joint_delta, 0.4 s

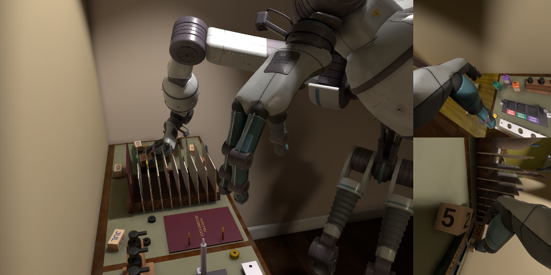R joints 142 43 125 104 113 99 -51, 427 -772 56, 74 -46 -50, 53 85 -1, 35, tips 21 19 153, 22 94 154, 8 56 79. L joints 113 12 -51 93 45 -112 57, 783 -77 432, 0 -1 -100, -100 0 0, 119, tips 21 14 152, 30 -130 154, 6 -130 154. Torso joints 403. Base. Camera 1128 101 650, -71 -57 -42, -63 78 0

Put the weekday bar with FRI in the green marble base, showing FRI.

R493509508489496503498485t500508499i501492499m500499501 B500500500
